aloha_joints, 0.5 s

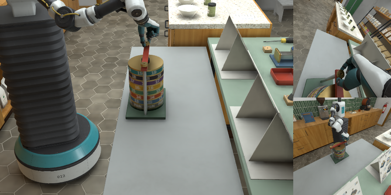R joints 44 47 67 69 -96 -54, 512 -508 269, 0 0 -100, 71 70 0, 14, tips 15 27 124, 15 67 126, 6 43 74, -10 40 66, -21 39 59. Torso joints 400. Base. Camera 168 -1889 878, 20 82 -54, 97 -25 -2
[0.763, 0.825, 1.165, 1.203, -1.675, -0.949, 0.14, 0.015, 0.027, 0.124, 0.015, 0.067, 0.126, 0.006, 0.043, 0.074, -0.010, 0.040, 0.066, -0.021, 0.039, 0.059, 0.400, 0.000, 0.000, 0.000]

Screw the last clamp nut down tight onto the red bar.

[0.544, 0.908, 1.434, 1.159, -1.447, -0.482, 0.00, 0.019, 0.057, 0.113, 0.020, 0.037, 0.113, 0.006, 0.043, 0.070, -0.010, 0.040, 0.062, -0.020, 0.040, 0.055, 0.400, 0.000, 0.000, 0.000]
